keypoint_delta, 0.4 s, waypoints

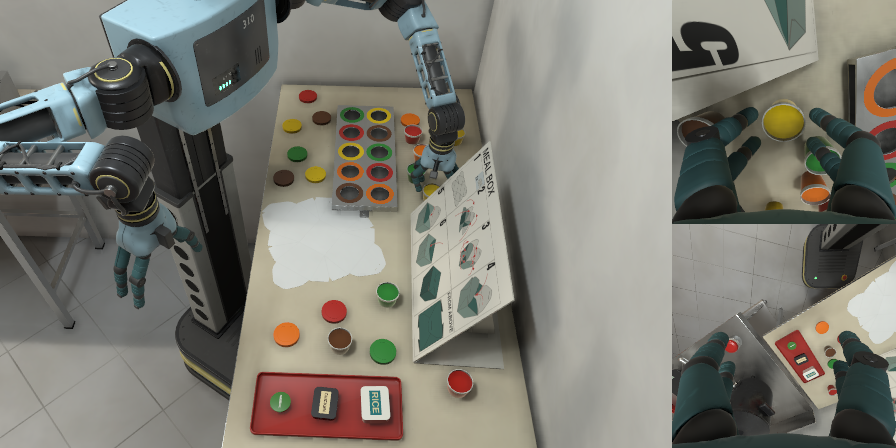R -282 761 550, 0 100 0, 56 0 83, 112, tips 19 -66 131, 19 66 131, -19 66 131, -19 -66 131. L 256 1081 1042, 0 100 0, -96 0 30, 52, tips 19 34 131, 19 -35 131, -19 -35 131, -19 34 131. Base. Camera 1134, 0 76 64, 100 0 0

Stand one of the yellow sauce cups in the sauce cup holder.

R500500500 L499516499514500496489500504t500493500i500507500m500507500r500493500 B500500500
